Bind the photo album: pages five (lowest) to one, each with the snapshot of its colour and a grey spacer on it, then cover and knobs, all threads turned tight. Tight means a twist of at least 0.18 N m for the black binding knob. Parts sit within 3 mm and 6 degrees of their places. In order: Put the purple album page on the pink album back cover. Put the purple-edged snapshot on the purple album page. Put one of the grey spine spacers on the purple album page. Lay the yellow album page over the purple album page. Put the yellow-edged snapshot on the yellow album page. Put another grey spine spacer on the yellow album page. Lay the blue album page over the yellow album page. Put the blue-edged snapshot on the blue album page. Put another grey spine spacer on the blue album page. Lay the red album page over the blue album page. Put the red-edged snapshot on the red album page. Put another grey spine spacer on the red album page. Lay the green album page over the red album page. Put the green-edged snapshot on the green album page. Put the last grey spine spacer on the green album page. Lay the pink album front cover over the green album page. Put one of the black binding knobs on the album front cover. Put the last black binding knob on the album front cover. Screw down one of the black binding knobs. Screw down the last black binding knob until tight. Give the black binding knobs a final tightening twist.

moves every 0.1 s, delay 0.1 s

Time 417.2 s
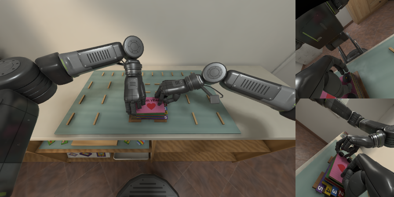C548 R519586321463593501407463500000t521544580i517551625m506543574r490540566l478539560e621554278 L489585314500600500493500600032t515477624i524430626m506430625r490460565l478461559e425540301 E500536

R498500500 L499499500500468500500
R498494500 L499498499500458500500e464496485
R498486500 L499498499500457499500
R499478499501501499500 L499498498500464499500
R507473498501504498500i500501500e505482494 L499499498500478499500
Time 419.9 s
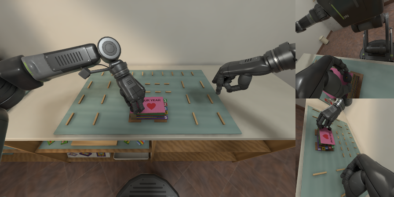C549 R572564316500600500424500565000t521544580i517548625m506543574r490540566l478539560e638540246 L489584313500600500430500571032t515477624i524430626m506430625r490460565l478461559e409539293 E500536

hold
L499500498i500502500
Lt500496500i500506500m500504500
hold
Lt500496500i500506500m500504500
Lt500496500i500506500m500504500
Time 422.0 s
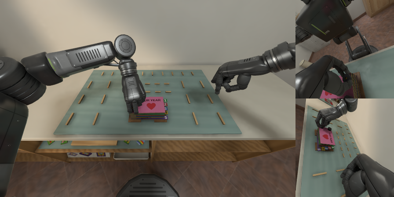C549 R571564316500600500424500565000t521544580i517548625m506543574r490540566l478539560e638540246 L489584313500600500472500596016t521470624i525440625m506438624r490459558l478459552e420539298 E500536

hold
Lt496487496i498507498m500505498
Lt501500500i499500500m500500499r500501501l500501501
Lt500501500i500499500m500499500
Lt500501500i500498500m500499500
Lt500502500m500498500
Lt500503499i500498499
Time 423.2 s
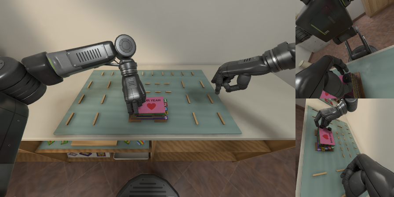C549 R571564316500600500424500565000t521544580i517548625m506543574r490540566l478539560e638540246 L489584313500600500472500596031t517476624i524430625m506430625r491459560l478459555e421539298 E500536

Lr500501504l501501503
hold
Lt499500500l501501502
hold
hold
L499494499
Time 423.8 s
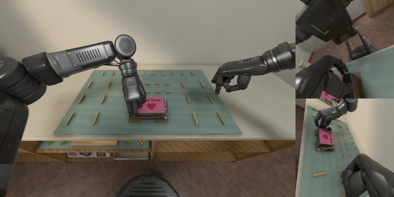C549 R571564316500600500424500565000t521544580i517548625m506543574r490540566l478539560e638540246 L489584313500600500472500596032t515477624i524430625m507430625r491460566l479461560e421539298 E500536

L499489500t500501500i500499500m500499500
L499483501500498500500
L499482503500496500500
L499486507500491500500
L500493512500486500500e498495498
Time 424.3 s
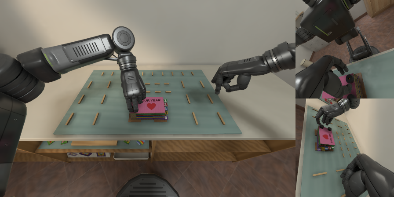C549 R571564316500600500424500565000t521544580i517548625m506543574r490540566l478539560e638540246 L489578314500600500467500594034t515478624i524429625m507429625r491460566l479461560e421536298 E500536

L500498515500483500500
L499498516501482500500
L499499516501482500500
L499499516500482499500
L500500514500484499500
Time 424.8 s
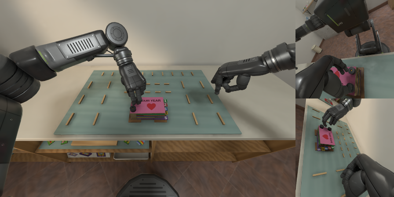C549 R571564317500600500424500565000t521544580i517548625m506543574r490540566l478539560e638540246 L489578321500600500444499583034t515478624i524429625m507429625r491460566l479461560e419536297 E500536

L500501512500486500500
L500503508501490500500e498498499
L499505505501494500500
L498508501
L499511499
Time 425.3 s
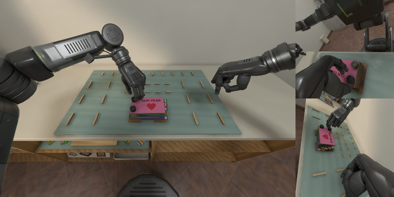C549 R571564316500600500424500565000t521544580i517548625m506543574r490540566l478539560e638540246 L489580326500600501430500571034t515478624i524429625m507429625r491460566l479461560e417536297 E500536

L499512499500500500500
L499510499
L499505499
L499502499
hold
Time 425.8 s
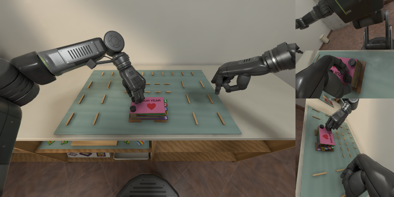C549 R571564316500600500424500565000t521544580i517548625m506543574r490540566l478539560e638540246 L489584326500600500430500571034t515478624i524429625m507429625r491460566l479461560e417539297 E500536

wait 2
Lt500496500i500505500m500504500
hold
Lt500496500i500505500m500504500
Lt500497500i500505500m500504500
Lt500497500i500505500m500504500
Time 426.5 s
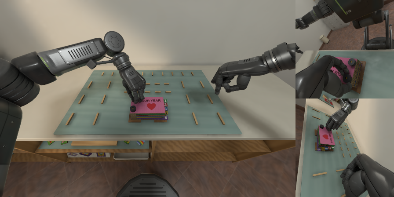C549 R571564316500600500424500565000t521544580i517548625m506543574r490540566l478539560e638540246 L489584326500600500430500571025t515474624i524434625m507433625r491460566l479461560e417539297 E500536

Lt500497501i500506500m500504501
Lt500497499i499503499m500501499
L499500499500501500500t501486496i498507497m499506497r499499498l500500498
L498500499500505500500t502475491i498512495m499510495r500500497
L499499499500511500500t503473490i498514495m499511495r500500497l501500497
L499499499500517500500i498515495m500512495r500500497
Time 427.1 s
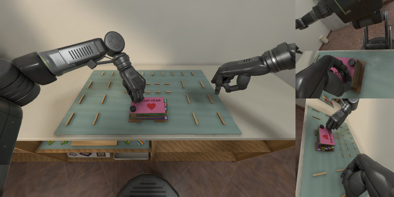C549 R571564317500600500424500565000t521544580i517548625m506543574r490540566l478539560e638540246 L489584326500600500431500573019t515471624i524438625m506437624r490460564l479461558e417539297 E500536

L499499499500521500500t502474491r500500497l501499498e519501507
L499499499500523500500t500474491m500511496r500500497l500500498
L499499499500523500500r500500497l500500498
L499499499500520500500
L498499499500516500500t495475490r500499497l500499498e515498504
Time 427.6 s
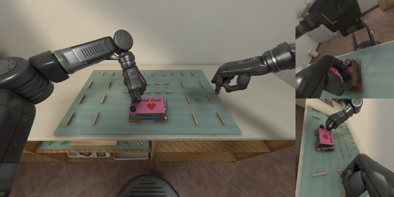C549 R571564316500600500424500565000t521544580i517548625m506543574r490540566l478539560e638540246 L489584326500600500458500591017t520470624i525438625m506438624r490460560l479460555e425540300 E500536

L498499499500510500500
Lt492475490l500499498
hold
Lt490475490r499499499l500499499
hold
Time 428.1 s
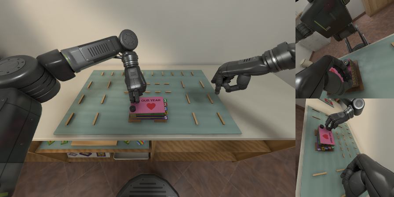C549 R571564316500600500424500565000t521544580i517548625m506543574r490540566l478539560e637540246 L489584326500600500472500596017t522470624i525437626m505438624r490459557l478459552e429539301 E500536

Lt494487496i498508498m500505498
Lt501500500i500501500m500501500r501501501l500501500
Lt503501500i500499500m500499500
Lt502501500i500499500m500498500
Lt501501500i500498500m500497500
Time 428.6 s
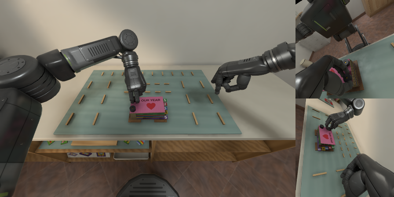C549 R571564316500600500424500565000t521544580i517548625m506543574r490540566l478539560e638540246 L489584326500600500472500596021t521472624i525435626m505437625r491460557l478459551e429539301 E500536

Lt501502500i500498500m500497500
Lt498505500i500494499m501494500r499500503l501501502
Lt495504500r499501504l501501505
Lt495502500i499497500
Lt496500500r500499504
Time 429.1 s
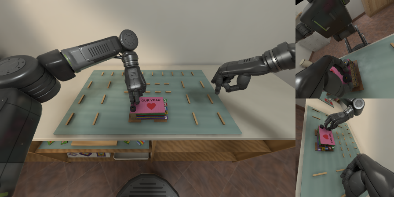C549 R571564316500600500424500565000t521544580i517548625m506543574r490540566l478539560e638540246 L489584326500600500472500596031t519477624i524430625m506430625r490460561l479461555e429539301 E500536

Lm500499501r500499504l500500502
Lt498500500
Lr500500502l500500502
Lr500500502l500500502
Lr500500501
L499498499
L499494499
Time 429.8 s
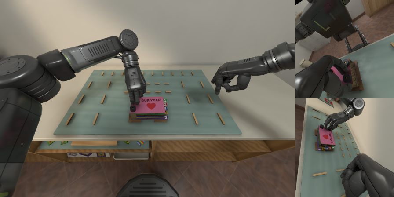C549 R571564316500600500424500565000t521544580i517548625m506543574r490540566l478539560e638540246 L489584326500600500472500596032t515477624i524430626m506429626r490460566l478461559e429539301 E500536

L499488499500499500500t500503500i500497500m500498500
L496481498500496500500t500508500i500492500m500492500
L491478497500491500500t500513500i500487500m500487500
L481478496501481500500t500511500e471489489
L474480494501472500500e458489483
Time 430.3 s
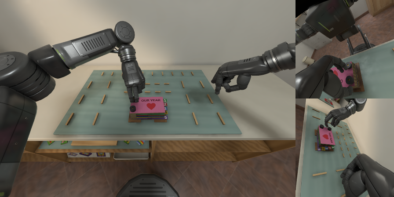C549 R571564316500600500424500565000t521544580i517548625m506543574r490540566l478539560e637540246 L486576326500600500461500592055t515488624i524418626m506417626r490460566l478461559e424536299 E500536

L468481493500466499500e449489476
L467481493500464499500
L467483493500464500500
L468484493500464500500
L467486493500464500500
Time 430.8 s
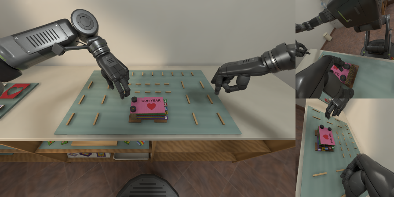C549 R571565317500600500424500565000t521544580i517548625m506543574r490540566l478539560e638540246 L471569323499600501417499555059t515490624i524416626m506416626r490460566l478461559e400532286 E500536

L467487494500464499500e459496461
L467490493500464500500
L467492493500464500500
L468494493500464500500
L467495494500464500500
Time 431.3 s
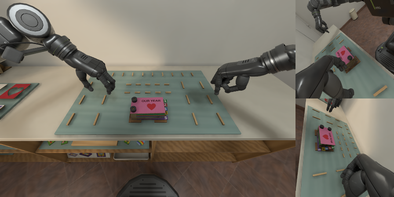C548 R571565317500600500424500565000t521544580i517548625m506543574r490540566l478539560e638540246 L458565321500600501400499504059t515490624i524416626m506416626r490460566l478461559e385532271 E500536

L468497493500464500500
L469499493500465500500e480507462
L472501494500469500500e484506466
L476501495500473500500
L482501496500480500500
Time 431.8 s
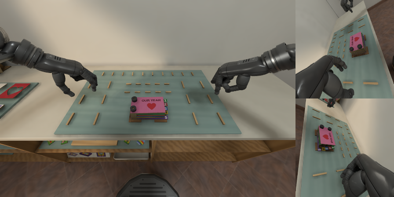C549 R571564317500600500424500565000t521544580i517548625m506543574r490540566l478539560e638540246 L442564318500600500416500446059t515490624i524416626m506416626r490460566l478461559e373536249 E500536

L488501497500486500500
hold
L498499498500497500500
L500499499
hold
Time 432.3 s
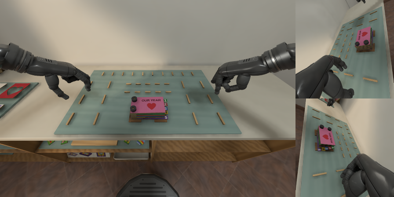C549 R571564317500600500424500565000t521544580i517548625m506543574r490540566l478539560e638540246 L439565318500600500423500436059t515490624i524416626m506416626r490460566l478461559e372537246 E500536

hold
hold
hold
L501498499
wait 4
Rt500500507i499508502m500500504r500499501
Rt498493528i499524504m499504521r500498513l500498505
Rt496469542i500544502m498525542r499510539l500501527
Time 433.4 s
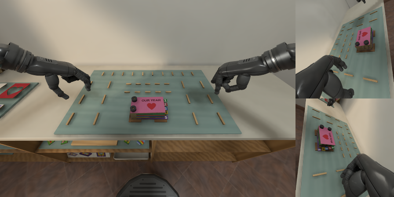C549 R571564317500600500424500565000t521544585i517552626m506543577r490540567l478539560e638540246 L439564318500600500423500436059t515490624i524416626m506416626r490460566l478461559e372537246 E500536

Rt495447533i502543500m498548543r497547553l497525546
Rt497453514i502533496m499555526r498564538l493560537
Rt499476501i503516497r499553513l494559514
Rt499491498i503509498m500518500r500520500l499534496
Rr500509498l501511495
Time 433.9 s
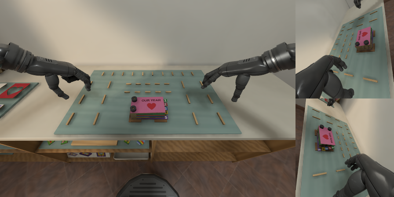C549 R571564317500600500424500565096t516491624i519602625m504602626r488602623l471595607e638540246 L439564318500600500423500436059t515490624i524416626m506416626r490460566l478461559e372537246 E500536

Rl500507496
Rl499506497
Rr500501500
Rl499504498
Rl500502499
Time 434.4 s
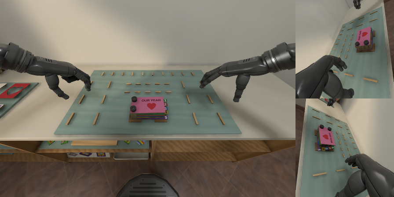C549 R571564317500600500424500565096t515488623i521606624m504606625r487607621l472603603e638540246 L439564318500600500423500436059t515490624i524416626m506416626r490460566l478461559e372537246 E500536

hold
hold
hold
hold
hold
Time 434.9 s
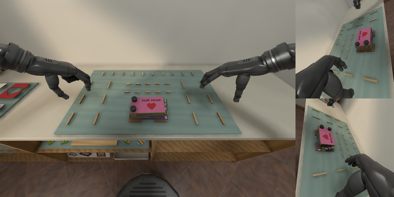C549 R571564317500600500424500565096t515488623i521606624m504606625r487607622l472604602e638540246 L439564318500600500423500436059t515490624i524416626m506416626r490460566l478461559e372537246 E500536

hold
hold
hold
hold
hold
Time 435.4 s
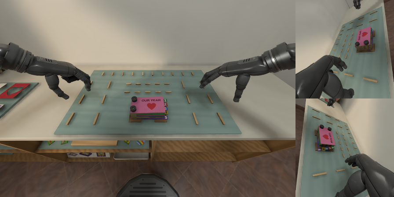C549 R571564317500600500424500565096t515488623i521606624m504606625r487607622l472604602e638540246 L439564318500600500423500436059t515490624i524416626m506416626r490460566l478461559e372537246 E500536

done
